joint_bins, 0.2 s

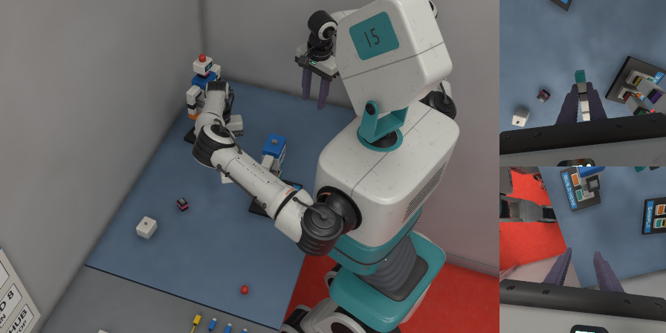R joints 114 50 -94 115 -70 97 -21, 384 -203 279, 0 -1 -100, 100 -5 0, 48. L joints 98 2 -118 59 -66 82 10, 515 55 104, -15 12 -98, -65 -76 0, 18. Torso joints 335. Base. Camera -293 857 1389, 43 -50 -75, -75 -66 1

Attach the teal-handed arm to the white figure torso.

130 104 129 114 133 126 168 95 125 120 128 109 138 145 143 0 128 128 128 128
